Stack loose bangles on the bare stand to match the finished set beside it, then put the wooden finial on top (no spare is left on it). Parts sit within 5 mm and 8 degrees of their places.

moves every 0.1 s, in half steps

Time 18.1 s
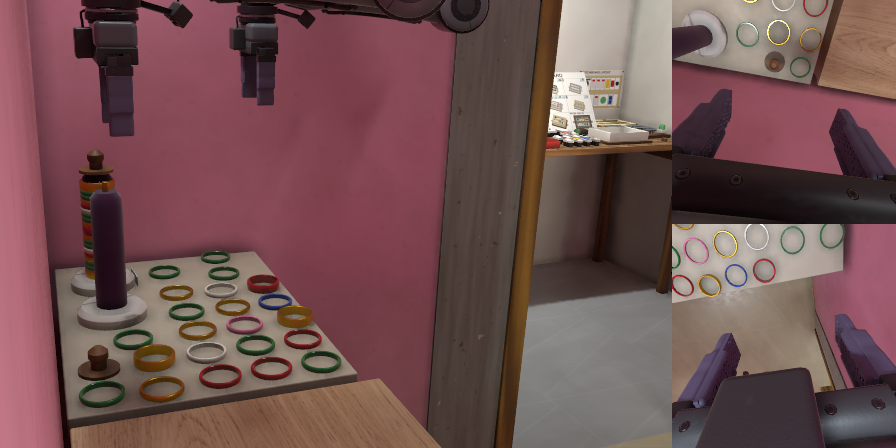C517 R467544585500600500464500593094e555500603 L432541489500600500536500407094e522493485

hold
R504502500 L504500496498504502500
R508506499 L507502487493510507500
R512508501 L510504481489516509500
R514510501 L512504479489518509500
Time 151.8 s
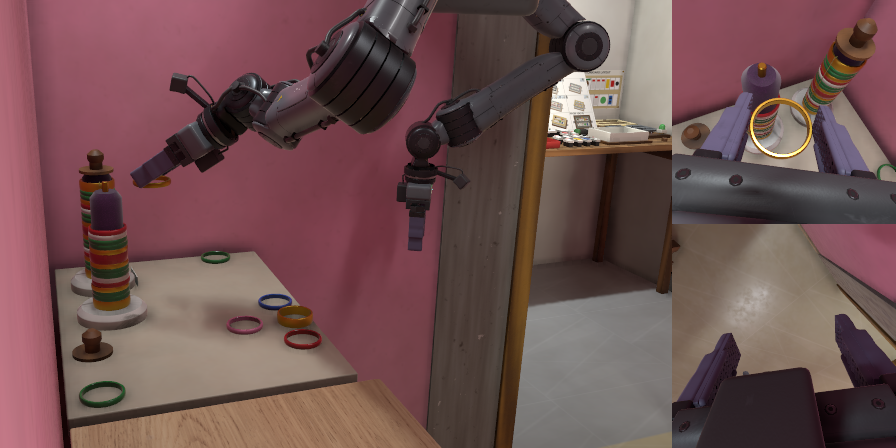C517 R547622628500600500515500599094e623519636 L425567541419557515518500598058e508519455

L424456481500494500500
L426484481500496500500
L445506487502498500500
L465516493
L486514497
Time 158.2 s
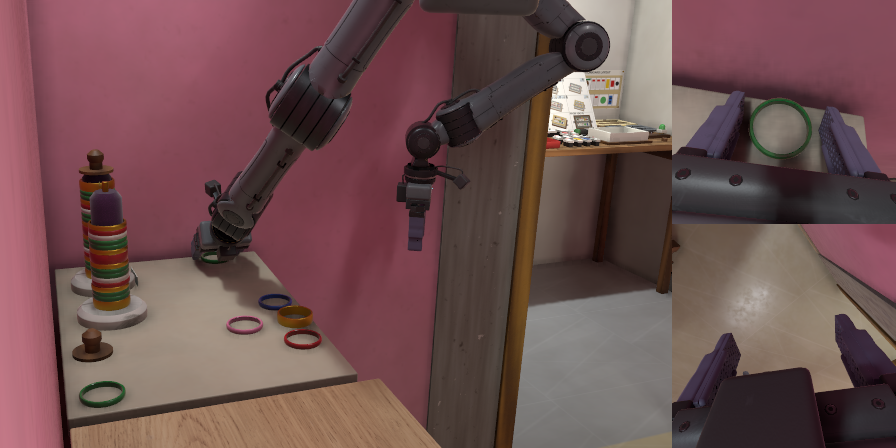C517 R547622628500600500515500599094e623519636 L442625614470557576593500536072e493536511

hold
hold
hold
hold
L500498500
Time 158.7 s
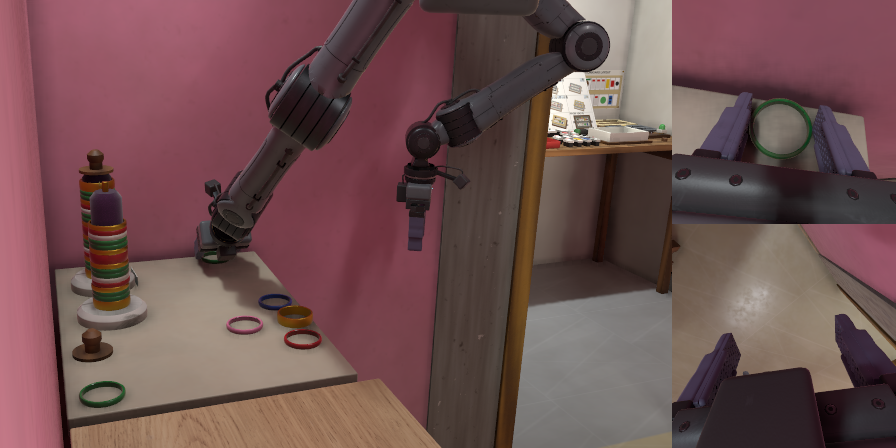C517 R547622628500600500515500599094e623519636 L442625614470557576593500536059e493536511

L500486500500500500495
L498468496
L492452483500496500500
L485440465500490500500
L477430448500482500500
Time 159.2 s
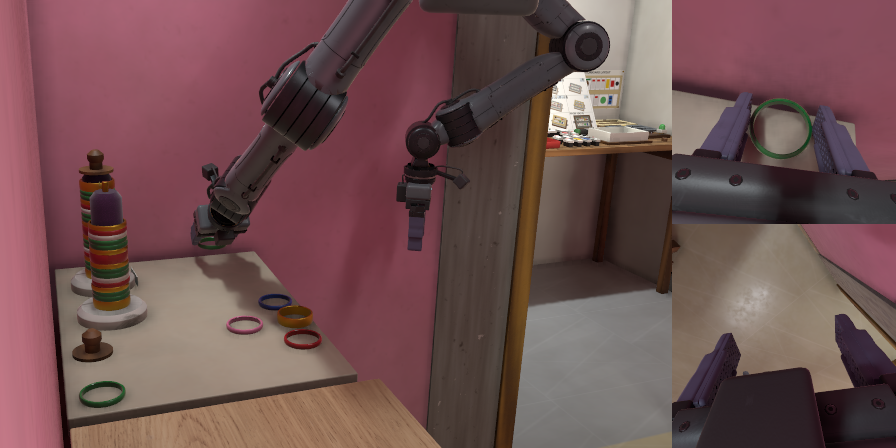C517 R547622628500600500515500599094e623519636 L440615610467558575592501540059e491533500

L472424436502474500500
L469424429502468500500
L467426427500464500500
L467430429500464500500
L467434429500464500500
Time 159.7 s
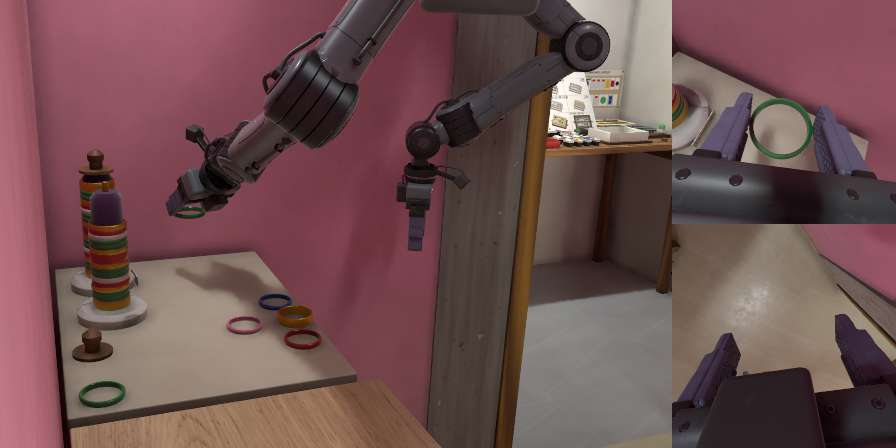C517 R547622628500600500515500599094e623519636 L432594590446558562575500566059e494529479

L467436427500464500500
L469438427500464500500
L467440427500462502500
L465442425500462502500
L464442419500464500500
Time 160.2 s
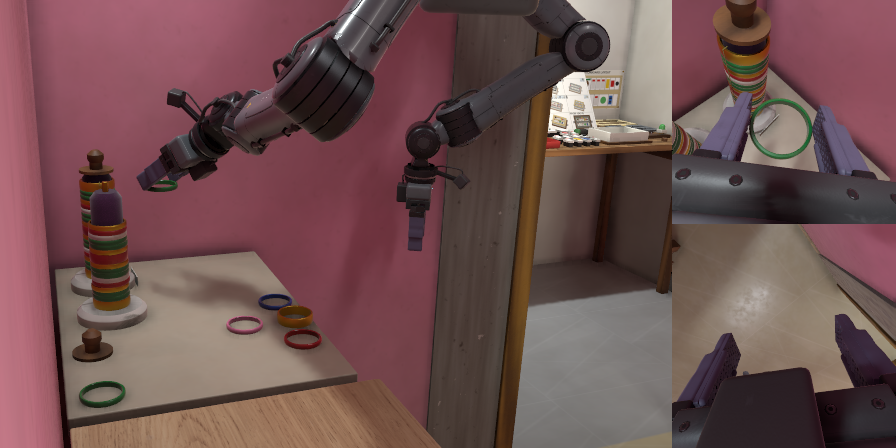C517 R547622628500600500515500599094e623519636 L423576569428557539548500588059e498524468

L464442415500464500500e511484471
L461446409500464500500
L461456409500468500500
L466474421500476500500
L472492434498484500500
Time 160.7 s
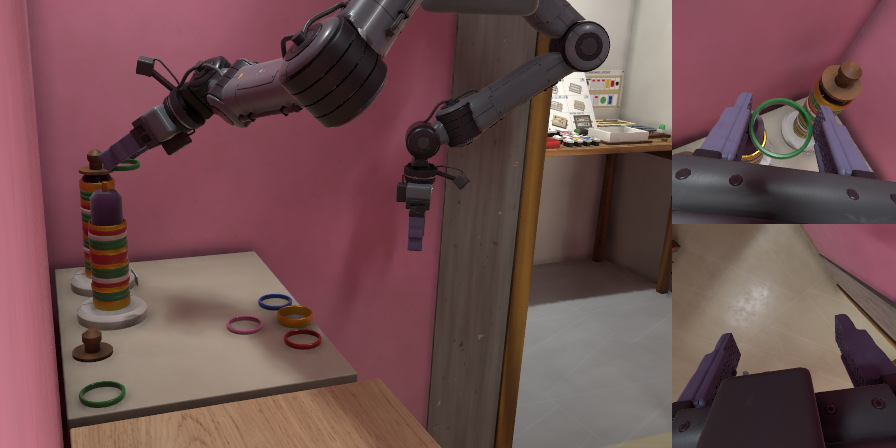C517 R547622628500600500515500599094e623519636 L413564545420558516519500598059e501518459

L479508454498490500500
L487516469
L492510485
L497504494
hold
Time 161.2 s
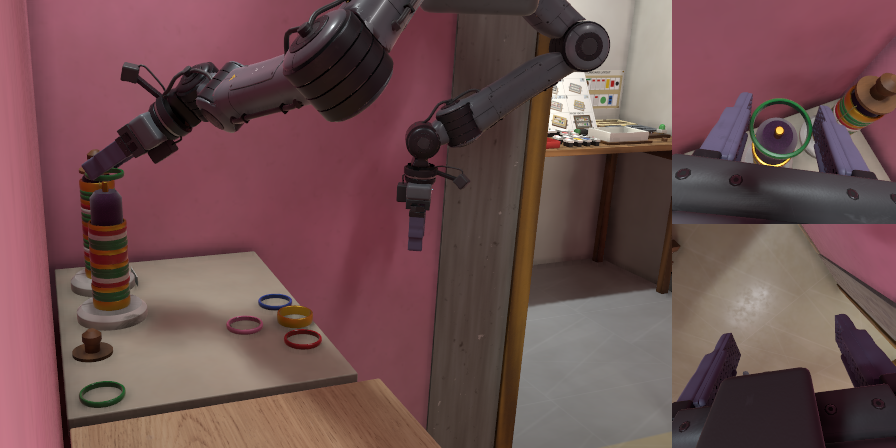C517 R547622628500600500515500599094e623519636 L409566538419558512515500599059e502517457

hold
L500510500
L500524500
L500538502
L502550502
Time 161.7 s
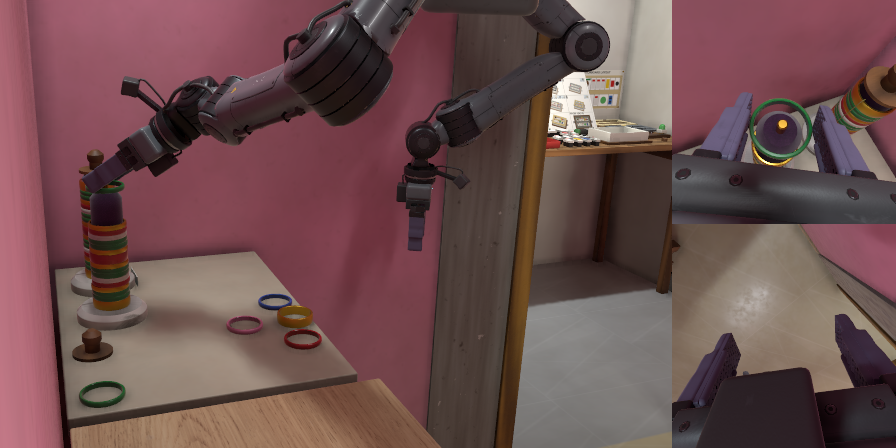C517 R547622628500600500515500599094e623519636 L409572538419558512515500599059e502518458

L502556500
L500556500
L500542500
L502526502
L500512500
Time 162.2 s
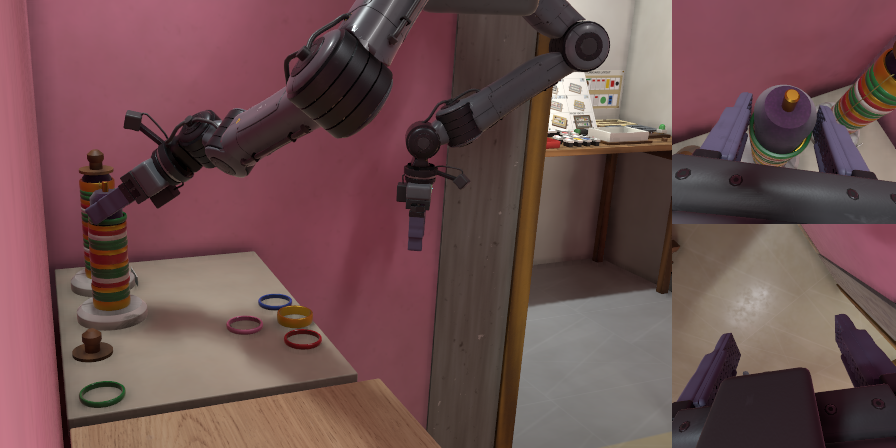C517 R547622628500600500515500599094e623519636 L410584538419558512515500599059e502522462

hold
hold
hold
L500500500500500500513
hold
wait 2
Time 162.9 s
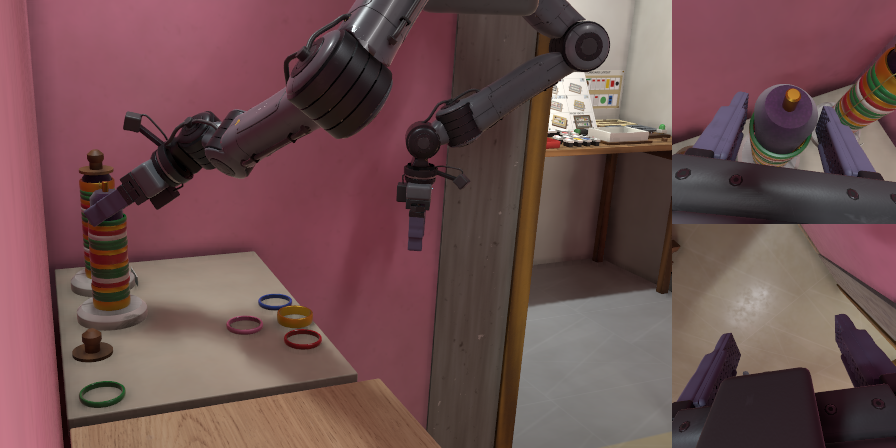C517 R547622628500600500515500599094e623519636 L409584538419558512515500599072e502522462

hold
hold
L508500499
L520500496
L539504486
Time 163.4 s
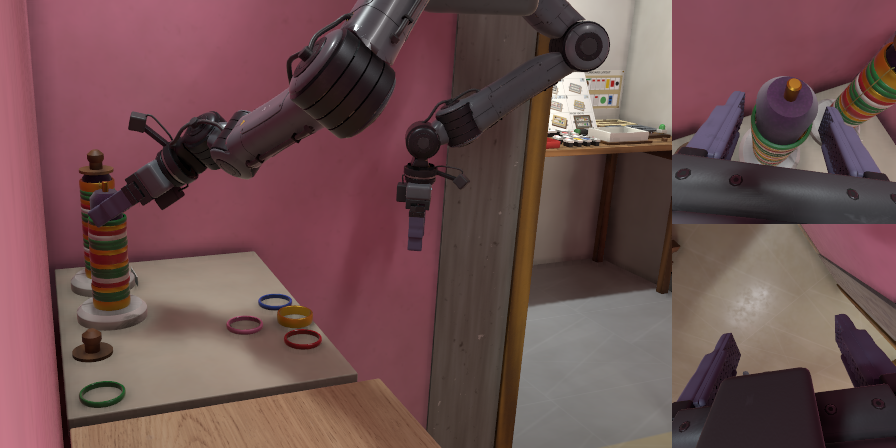C517 R547622628500600500515500599094e623519636 L412584537419558512515500599072e503522461

L560508474
L566518455502502500500
L556530436500504502500
L539538422500504502500
L526542417500504500500
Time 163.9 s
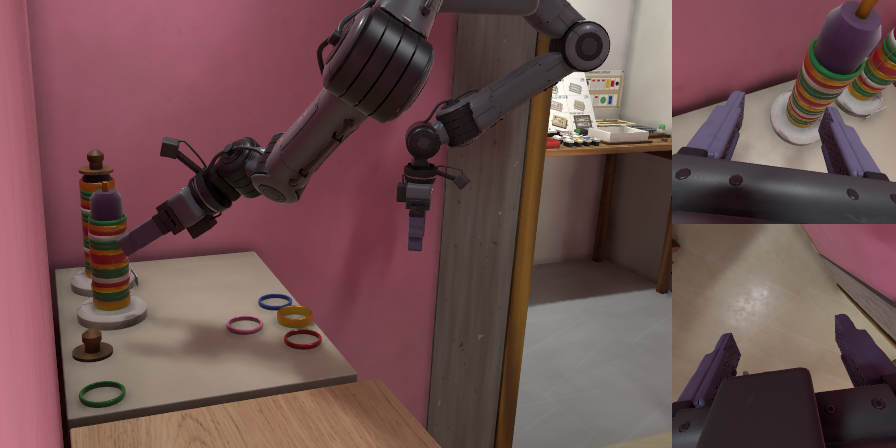C517 R547622628500600500515500599094e623519636 L426590523419557514517500599072e512516450

L516542414500504500500
L510544413500504500500
L504544413
L502544413500504500500
L498544412500504500500
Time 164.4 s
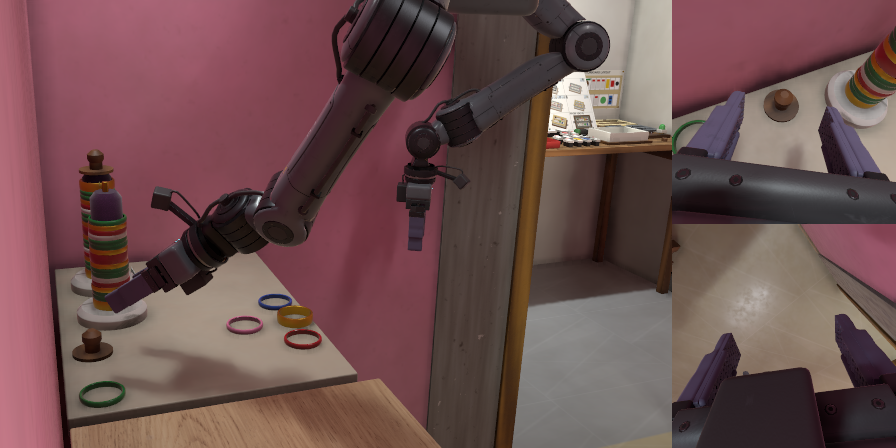C517 R547622628500600500515500599094e623519636 L429604496420557518521500598072e516509444

L495544410500504500500
L492540414
L490538419500502498500
L491532433
L493520452
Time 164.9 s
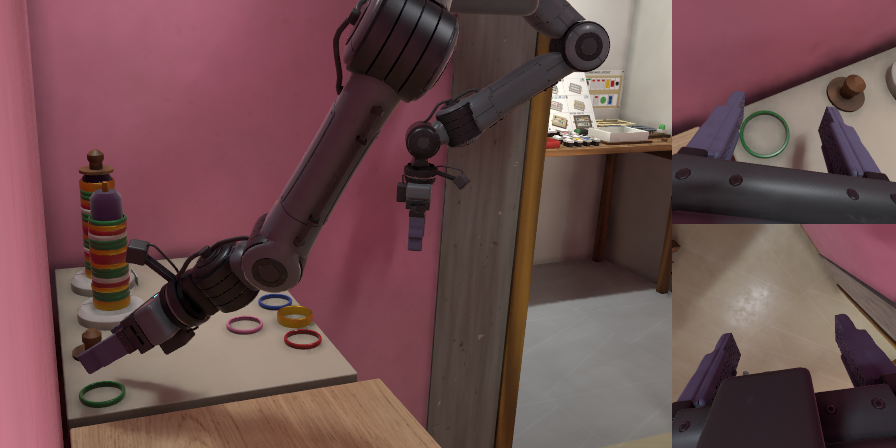C517 R547622628500600500515500599094e623519636 L426614475421557520524500597072e517509444

L498512474
hold
hold
hold
hold
L496510500
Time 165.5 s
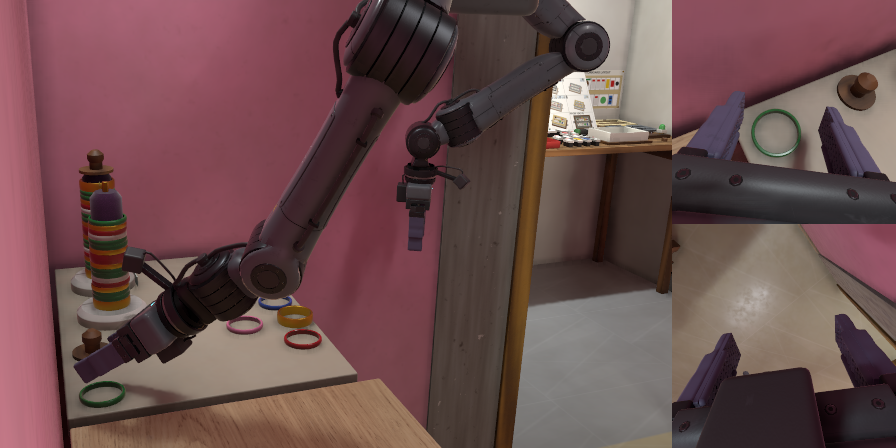C517 R547622628500600500515500599094e623519636 L426615473421558519523500597072e517510444

L492522503
L490534505
L492542503
L498536500
L500524498
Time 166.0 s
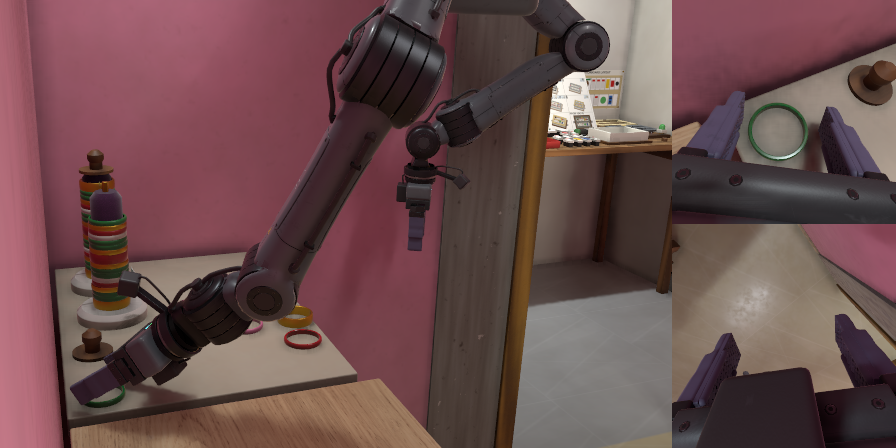C517 R547622628500600500515500599094e623519636 L424624474421557520524499597072e516518450

L500512498498500500500
hold
hold
L500500498500500500482
hold
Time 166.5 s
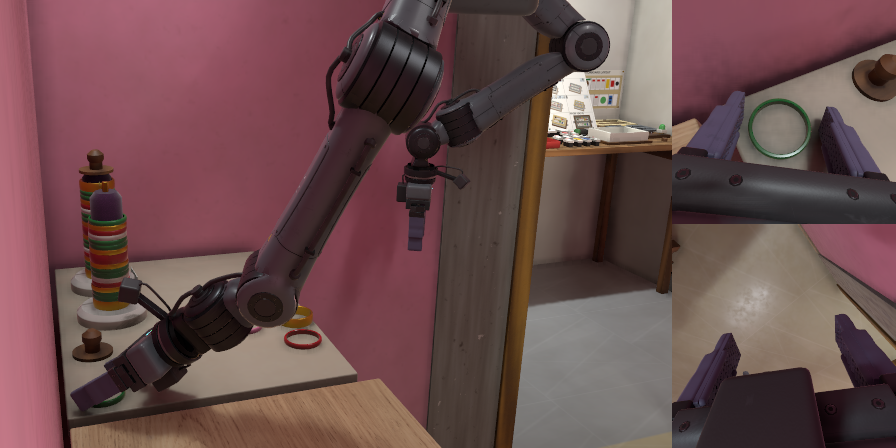C517 R547622628500600500515500599094e623519636 L424625473420558519524500597072e515519452

hold
hold
hold
hold
L500498500
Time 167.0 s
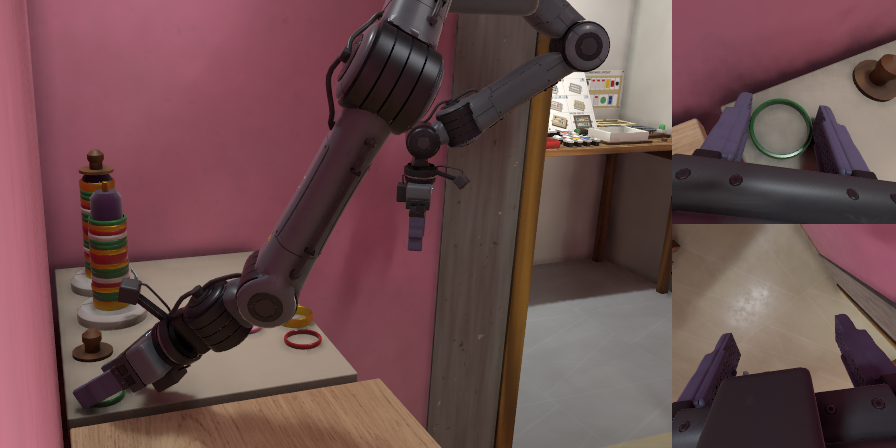C517 R547622628500600500515500599094e623519636 L424625473420557519524500597059e515519452

L500486502
L500472504
L502456518
L502442538
L501430556
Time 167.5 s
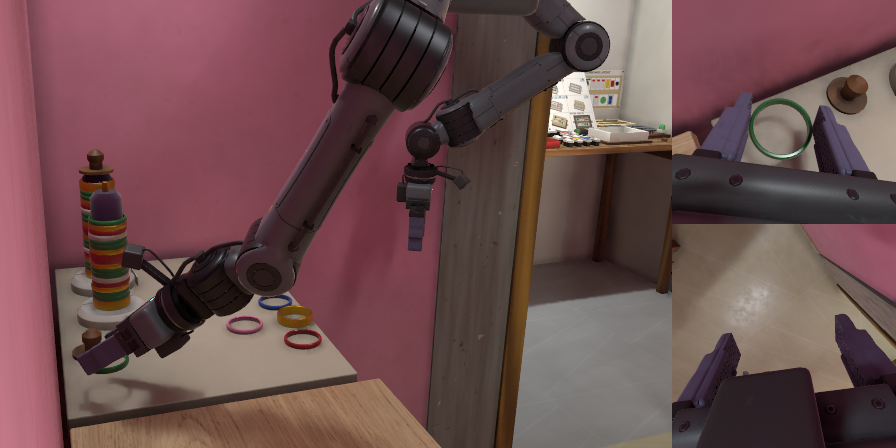C517 R547622628500600500515500599094e623519636 L425614479421558519523500597059e516512446

L502422566502498500500
L501418570500496500500
L499420572500496502500
L497422575
L497422575500498500500
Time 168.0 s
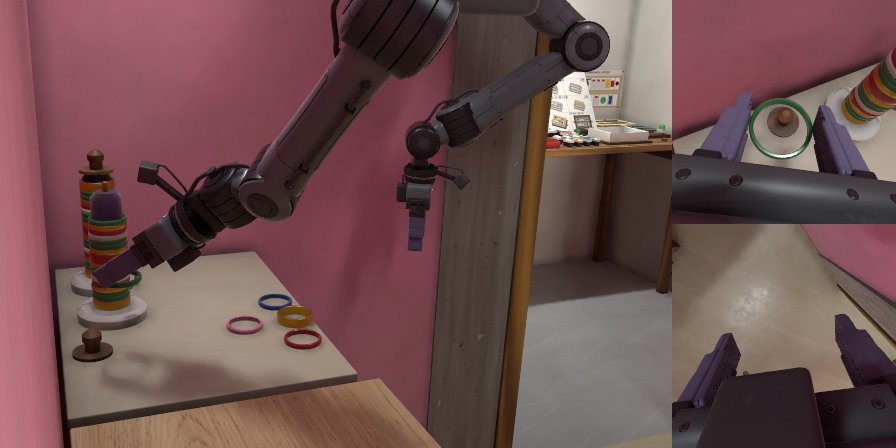C517 R547622628500600500515500599094e623519636 L425591499420557517520500598059e516503440

L495424577500496500500
L493426577
L490428579500498500500
L488430580500496500500
L480432582
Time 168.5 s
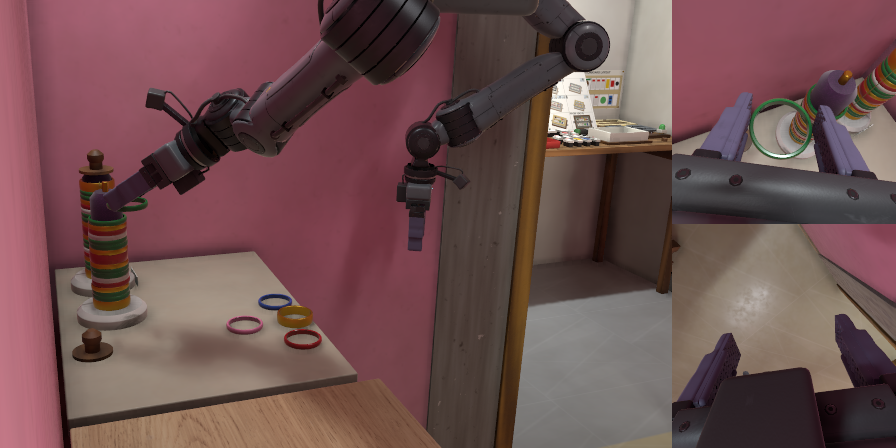C517 R547622628500600500515500599094e623519636 L422571522419557514517500599059e512505443

L472442583500498500500
L459462572502498500500e456536546
L449486559502498500500e456534548
L453504539
L466512517
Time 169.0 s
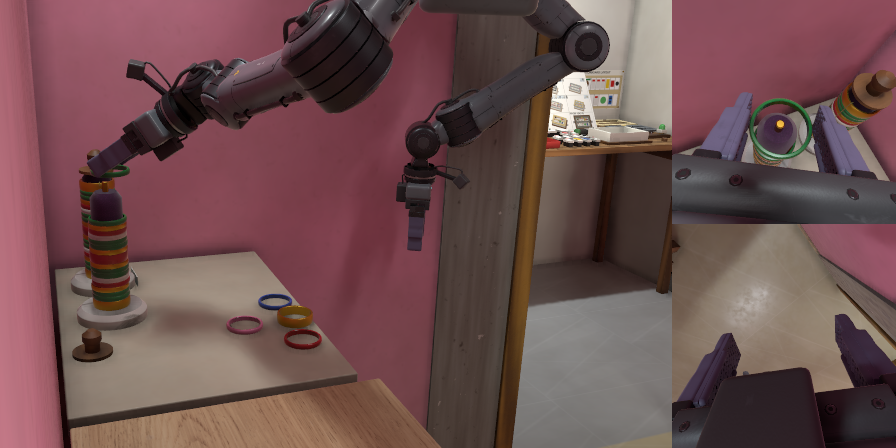C517 R547622628500600500515500599094e623519636 L411565538419557513515500599059e501514454

L482510504
hold
L500500500
L500500500
L500502500
L500510500
L500522500
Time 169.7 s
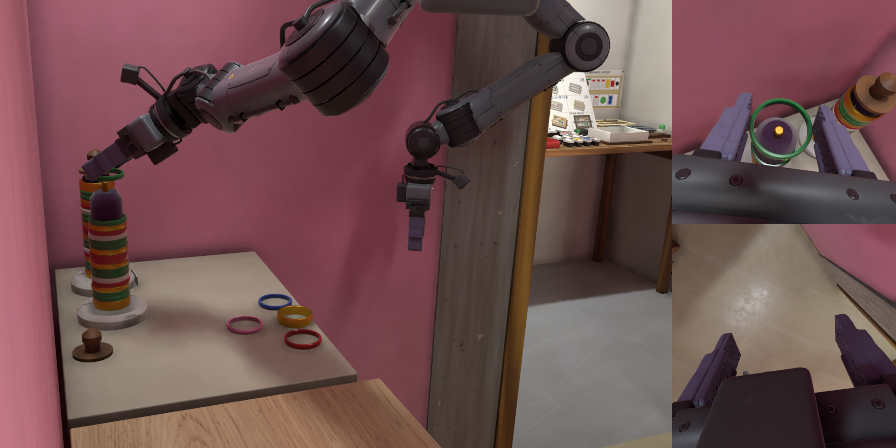C517 R547622628500600500515500599094e623519636 L409567538419557513516500599059e501515456

L500536500
L500546500
L500550500
L500548500
L500536500
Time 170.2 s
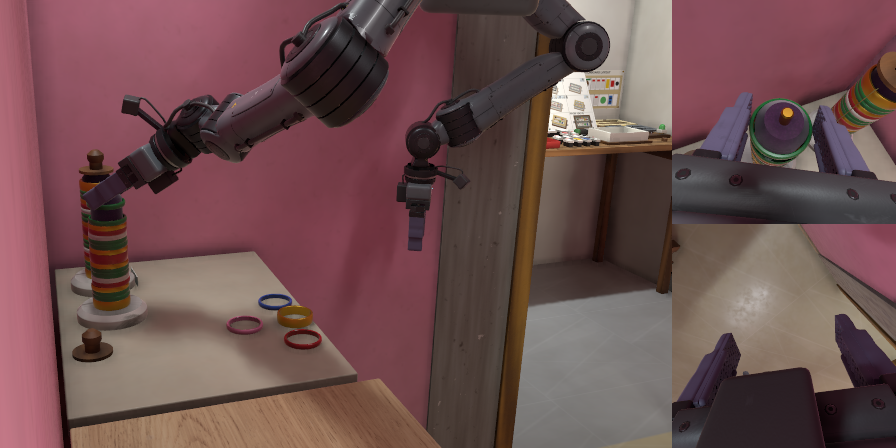C517 R547622628500600500515500599094e623519636 L409577538419557513516500599059e501519460

L502524500
hold
L500502500
hold
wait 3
L500500500498500500513
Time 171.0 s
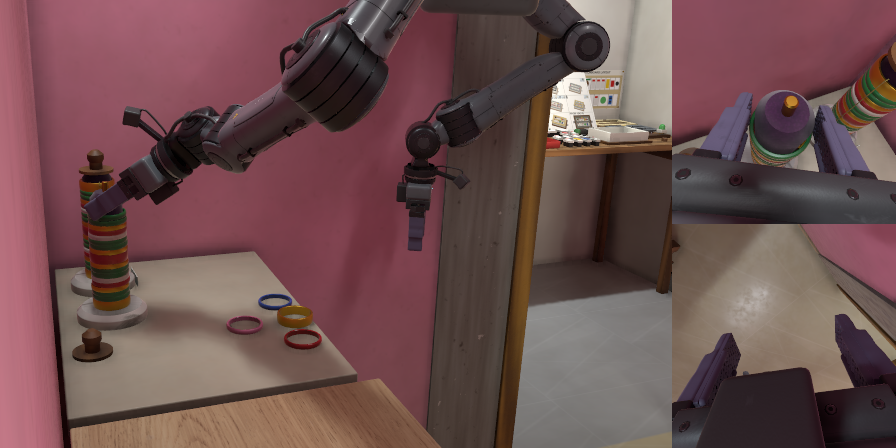C517 R547622628500600500515500599094e623519636 L409582538419557513516500599059e501520461

hold
hold
hold
hold
hold
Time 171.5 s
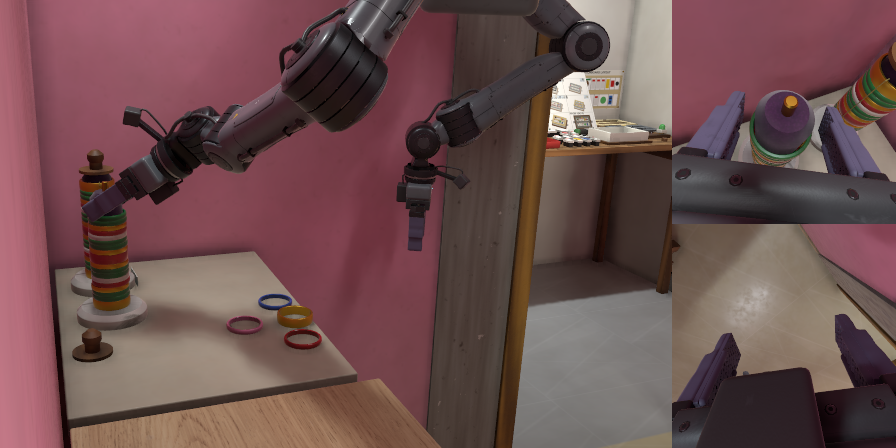C517 R547622628500600500515500599094e623519636 L409582538419557513516500599072e501520461

hold
hold
L508502499
L520508496
L542518494
L566526494500502500500
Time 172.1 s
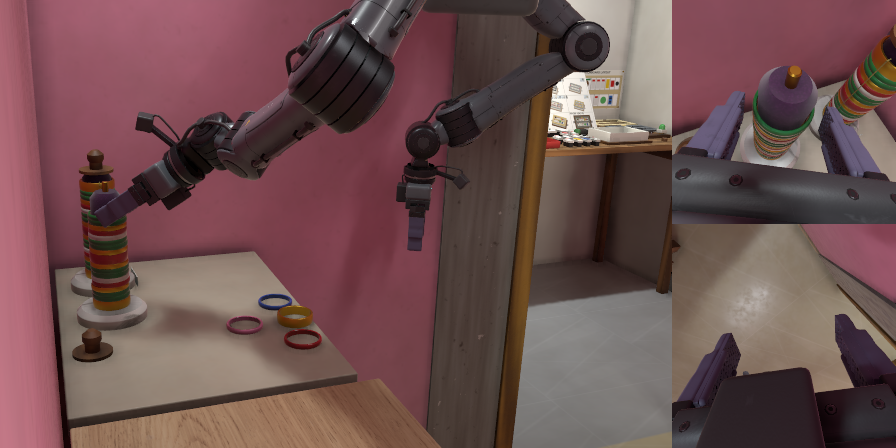C517 R547622628500600500515500599094e623519636 L416584537419557513516500599072e503520459

L582532494500504500500
L590536495500508500500
L592540499500510500500
L591540501500510500500
L591540503500510500500
